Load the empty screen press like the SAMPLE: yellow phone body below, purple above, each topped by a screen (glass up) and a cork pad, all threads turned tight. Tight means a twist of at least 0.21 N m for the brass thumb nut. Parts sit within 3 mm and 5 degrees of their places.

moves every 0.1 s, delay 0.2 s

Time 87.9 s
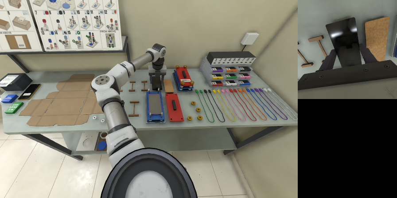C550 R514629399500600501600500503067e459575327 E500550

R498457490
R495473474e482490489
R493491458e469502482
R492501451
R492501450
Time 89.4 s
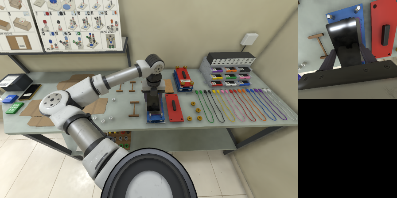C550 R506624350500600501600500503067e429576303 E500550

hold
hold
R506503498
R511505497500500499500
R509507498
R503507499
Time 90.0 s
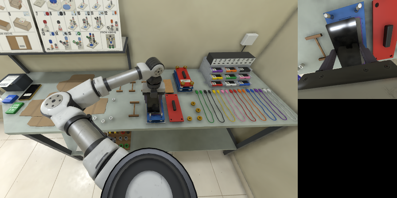C550 R508627349500600501600500503067e430577304 E500550

R501505500
hold
hold
R500501500500500500510
R500501500500500500508
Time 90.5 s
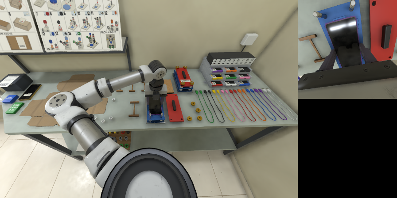C550 R509629349501600501600499503067e430578304 E500550

hold
hold
hold
hold
R502496502500500499493
R504487507
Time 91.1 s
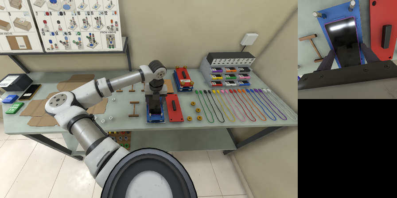C550 R509629349500600501600500503075e431578304 E500550

R509480517
R514477528500500501500
R519478536
R522479539
R522489540500500500500
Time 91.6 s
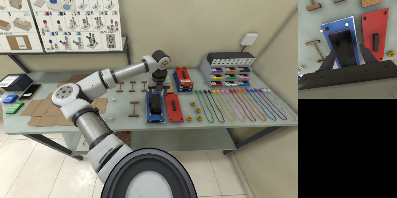C550 R515619360500600501600500503068e439572313 E500550

R522504541
R522517541e533510523
R522524540
R521525538500500500500
R520523537
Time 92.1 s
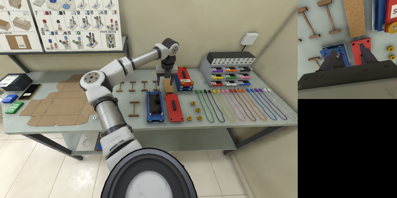C550 R528620382501600500600499503068e457572326 E500550

R517521532
R513516524501500501500
R508510515
hold
hold
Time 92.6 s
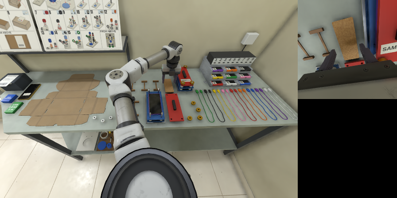C550 R536629396500600499600500503068e472575333 E500550

hold
hold
R500509500
R500518501501500499500
R500519500
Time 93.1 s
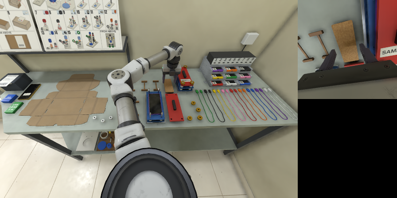C550 R536631397500600500600500503068e472576333 E500550

R500515500
R500508500
hold
hold
R500500500500500500484
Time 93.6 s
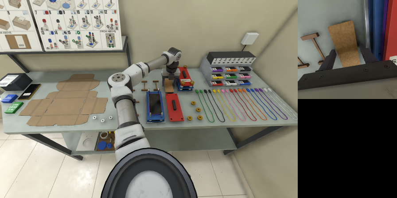C550 R536637397501600501600499503068e472579333 E500550

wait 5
R500500500500500500492
hold
hold
R500489500
R499478499
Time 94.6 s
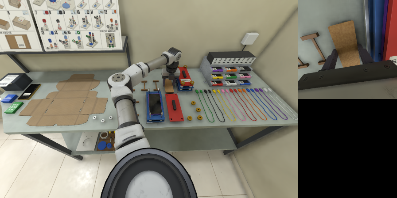C550 R536637397501600501600499503057e472579333 E500550

R496469494
R493466486
R486471474
R481480463
R478485459
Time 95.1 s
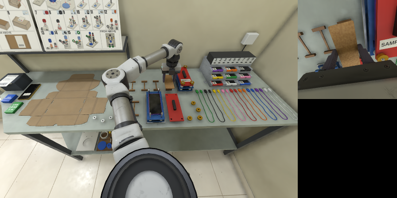C550 R533623391500600501600499502057e465572330 E500550

R478485457e463498479
R478485457
R478486458
R478488458
R479492458
